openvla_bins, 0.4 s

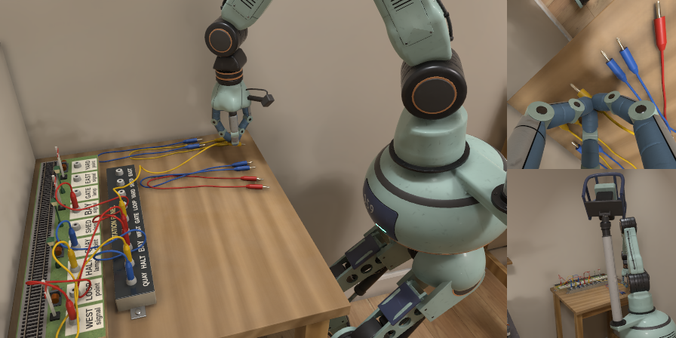R -47 -72 1124, 3 82 57, -80 36 -47, 2, tips 0 -6 144, 9 3 145, -10 4 144. Base. Camera 612, 0 -83 -55

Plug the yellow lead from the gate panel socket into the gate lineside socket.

125 144 133 137 135 118 0 128 129 128 127 127 127 129 127 127 128 128 128
